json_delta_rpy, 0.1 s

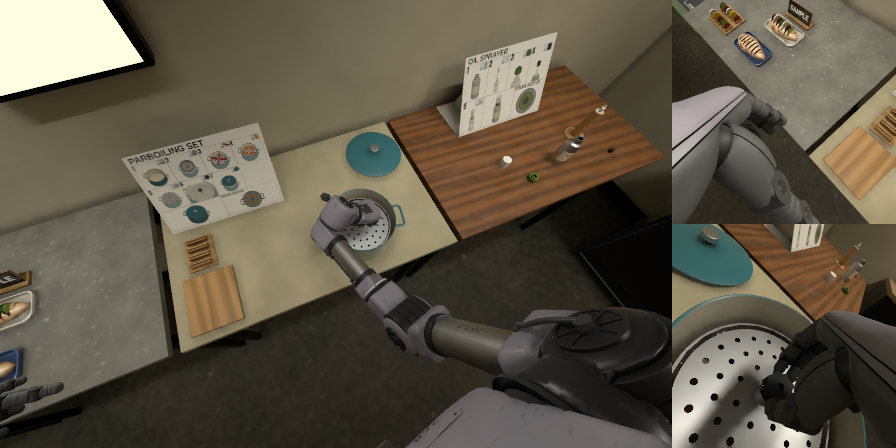R 472 -322 114, -1 0 -100, -1 -100 0, 28, tips 15 25 124, 22 69 125, 5 68 125, -12 43 55, -28 40 51. L 426 385 446, 3 -51 -86, -47 -77 44, 96, tips 15 12 123, 26 -105 124, 5 -106 125, -16 -106 122, -40 -102 103. Base. Head -35 66. Camera 209 -34 933, 33 -23 -91, -57 -82 0

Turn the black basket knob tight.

{"right": {"position": {"x": 0.0, "y": -0.2, "z": 0.5}, "rotation": {"roll": -0.1, "pitch": -0.1, "yaw": 0.0}, "grip": 0.13}}
